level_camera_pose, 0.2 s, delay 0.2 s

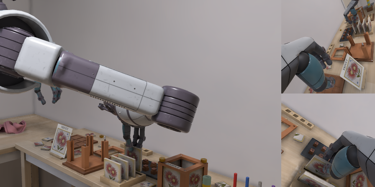R -22 516 1502, 0 100 1, 70 0 72, 3, tips 22 46 153, 35 70 155, 12 70 154. L -462 381 1822, 17 98 -1, -98 17 7, 36, tips 22 -30 153, 34 -86 155, 9 -86 154. Base. Camera 652, 0 18 98, 100 -2 0
R495629625500600501570500572003t500500500i500500500m500500500 L385595705517598499402517507036t500500500i500500500m500500500 B500500500

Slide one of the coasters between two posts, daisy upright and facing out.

R494606626499600500569500573000t504534485i496483492m496483491 Li500501500
